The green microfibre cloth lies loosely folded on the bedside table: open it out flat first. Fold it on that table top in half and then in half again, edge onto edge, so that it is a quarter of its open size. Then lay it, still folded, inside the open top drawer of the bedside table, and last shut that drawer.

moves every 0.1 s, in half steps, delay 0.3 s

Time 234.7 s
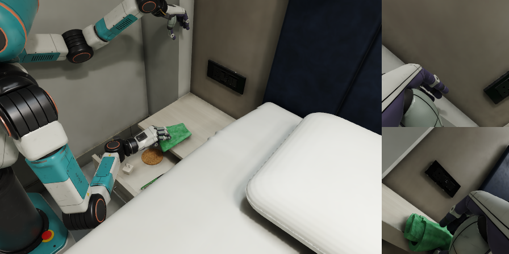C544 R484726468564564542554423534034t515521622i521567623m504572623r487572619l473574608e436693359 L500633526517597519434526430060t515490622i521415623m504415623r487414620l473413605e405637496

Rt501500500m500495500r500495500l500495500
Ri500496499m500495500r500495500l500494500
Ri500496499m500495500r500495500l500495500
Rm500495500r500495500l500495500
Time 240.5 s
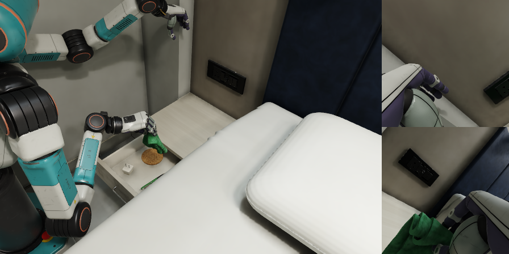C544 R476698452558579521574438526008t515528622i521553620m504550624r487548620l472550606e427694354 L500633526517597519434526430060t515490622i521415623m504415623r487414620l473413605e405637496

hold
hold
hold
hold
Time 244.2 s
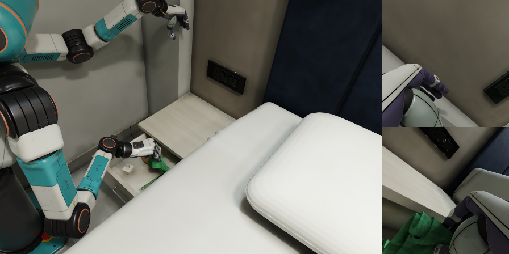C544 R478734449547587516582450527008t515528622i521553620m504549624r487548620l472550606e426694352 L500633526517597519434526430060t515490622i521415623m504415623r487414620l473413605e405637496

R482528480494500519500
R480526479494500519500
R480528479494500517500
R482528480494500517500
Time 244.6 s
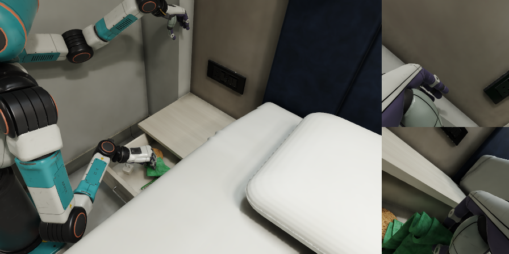C544 R474740444537592513587460529008t515528622i521553620m504549624r487548620l472550606e424693349 L500633526517597519434526430060t515490622i521415623m504415623r487414620l473413605e405637496

R484526482494500515500
R486524482495500513500
R486524482495500513500e504498491
R485524484497500514500e506498491
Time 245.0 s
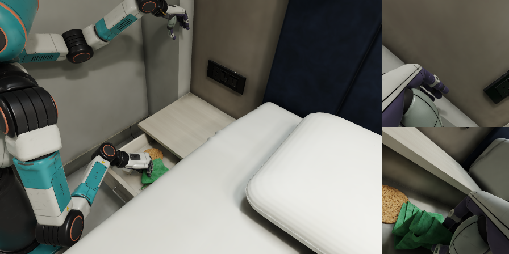C544 R469747440525597509592474530008t515528622i521553620m504549624r487548620l472550606e423692347 L500633526517597519434526430060t515490622i521415623m504415623r487414620l473413605e405637496

R488518489498500510500
R492512492497500505500
R495506495499500504500
hold
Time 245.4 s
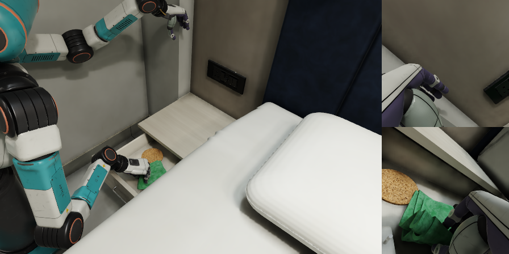C544 R465752436515599506594484531008t515528622i521553620m504549624r487548620l472550606e423692345 L500633526517597519434526430060t515490622i521415623m504415623r487414620l473413605e405637496

hold
hold
R497496495497504503500
R494494490496506507500
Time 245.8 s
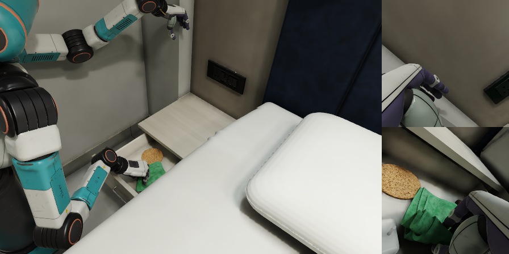C544 R464754435513599505594486531008t515528622i521553620m504549624r487548620l472550606e423692344 L500633526517597519434526430060t515490622i521415623m504415623r487414620l473413605e405637496

R490494490498506510500
R490496490498506508500
R494496492499504504500
R498498498
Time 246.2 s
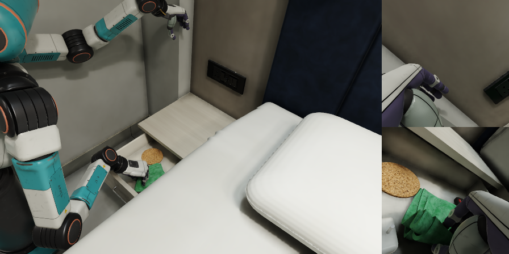C544 R463753434510599503595490529008t515528622i521553620m504549624r487548620l472550606e422692344 L500633526517597519434526430060t515490622i521415623m504415623r487414620l473413605e405637496

hold
hold
Rt500507499i500499500
Rt500505499i500503501m500503499r500505501l499505501
R500500498500500502500t500500499i500512502m500513500r499516502l499512502
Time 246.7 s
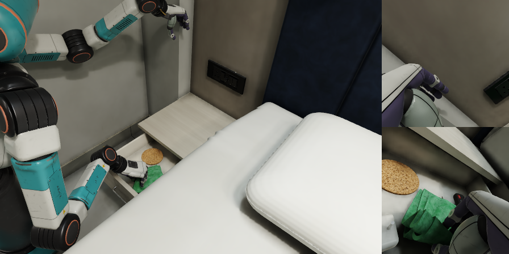C544 R462753433507600502596493526008t515528622i521553620m504549624r487548620l472550606e421692344 L500633526517597519434526430060t515490622i521415623m504415623r487414620l473413605e405637496

Rt500496500i500513502m500518500r499522500l500521501
Ri500514501m500515499r500517499l501517501
Ri500510501m500511499r501509498l501510500
R498500500500500502500i500506500r501504499l501505500
hold
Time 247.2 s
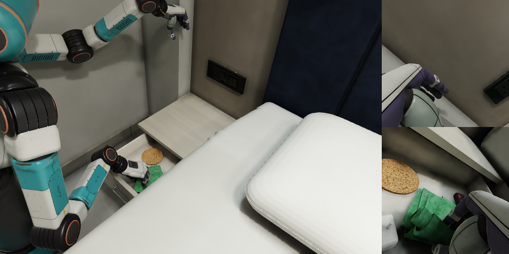C544 R462753432506600502596494526022t515527622i521564623m504563624r486565621l471566608e422692344 L500633526517597519434526430060t515490622i521415623m504415623r487414620l473413605e405637496

R500492500i500500499
R500484500500500502500
R500476500
R502468502500500502500
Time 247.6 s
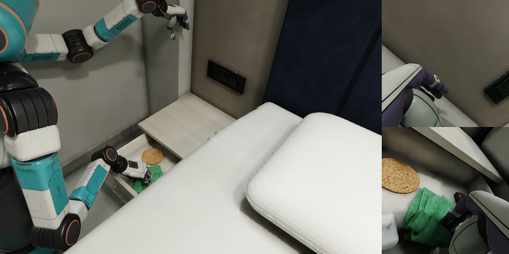C544 R462753432505600502596495527032t515524622i521572623m504571623r487572619l472573608e422692344 L500633526517597519434526430060t515490622i521415623m504415623r487414620l473413605e405637496

R501462504
R502454509e509502504
R501446515e510502510
R500440518500498498500e507504516
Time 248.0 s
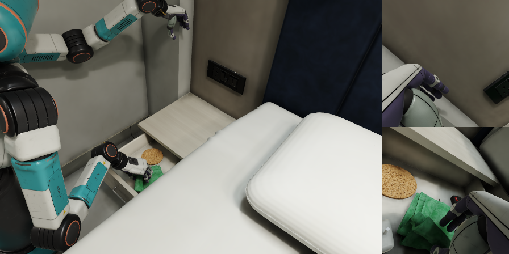C544 R462747433504600502596496526032t515524622i521571623m504571623r487572619l472573608e422692343 L500633526517597519434526430060t515490622i521415623m504415623r487414620l473413605e405637496

R500438518e506506518
R500442516
R501452515500498500500
R502464511
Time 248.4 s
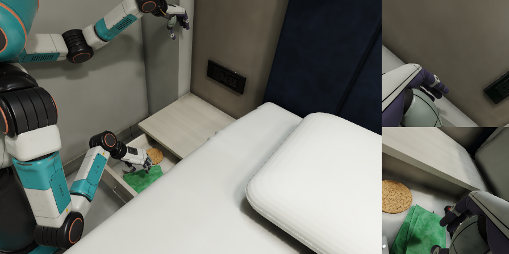C544 R463733436504600502596495527032t515524622i521571623m504571623r487572619l472573608e424693346 L500633526517597519434525430060t515490622i521415623m504415623r487414620l473413605e405638496

R501480504
hold
hold
hold
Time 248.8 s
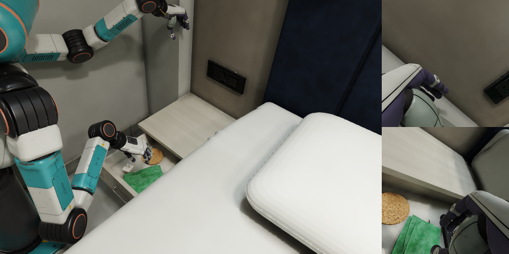C544 R463725439504600502596495528032t515524622i521571623m504571623r487572619l472573608e424693349 L500633526517597519434526430060t515490622i521415623m504415623r487414620l473413605e405638496

R487498503501500496500t500504500i500498500m500496500r500496500l500499500
R474498506501500494500t500506500i500497500m500495500r500495500l500497500
R454496512501500494500m500495500r500495500
R437494514502500492500t500505500i500497500m500495500r500495500l500496500e484500507
R425494514503500488500t500505500i500497500m500495500r500495500l500496500e495500505
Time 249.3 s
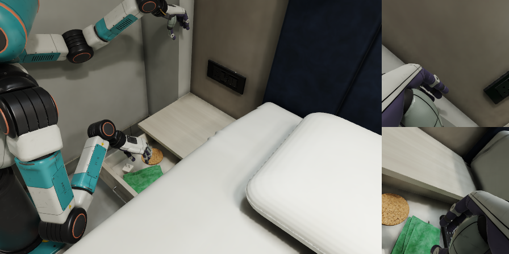C544 R462725439506600502596494528031t515524622i521571623m504571623r487571619l472573608e424693350 L500633526517597519434526430060t515490622i521415623m504415623r487414620l473413605e405638496

R422496511503500488500i500497500m500495500r500495500l500495500e481500504
R423498497504500491500t500505500i500497500m500495500r500495500l500495500e463498494
R429500480504500493500t500504500i500497500m500495500r500495500l500494500e460494477
R432506464t500504500i500497500m500495500r500495500l500494500e465488463
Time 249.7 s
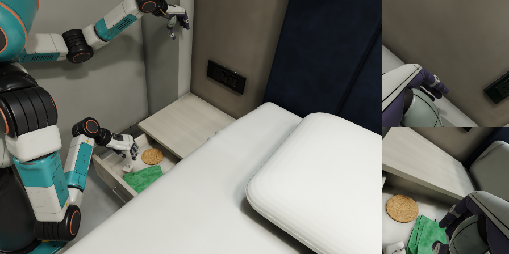C544 R447724442513599504595486528018t515532622i521566623m504563623r487564619l472568608e418694351 L500633525517597519434526430060t515490622i521415623m504415623r487414620l473413605e405637496

R437506453500500498500t500504500i500496500m500495500r500495500l500494500e471484455
R442506450501500496500t500504500i500496500m500495500r500495500l501494499e476482452
R447508453t500505500i500496499m500495500r500495500l501494499
R459506464t500505500i500495499l500495499
